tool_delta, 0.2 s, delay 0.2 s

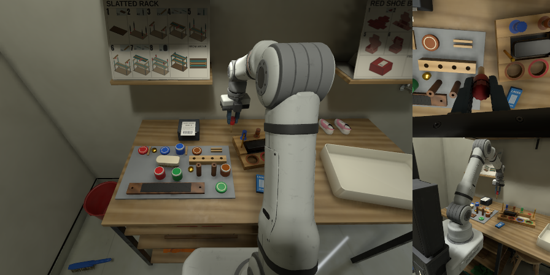R 116 496 622, -1 100 0, 99 1 16, 22. Base. Head 0 44. Camera 733, 0 69 72, 100 0 0

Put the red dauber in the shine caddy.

R523601505499501510490
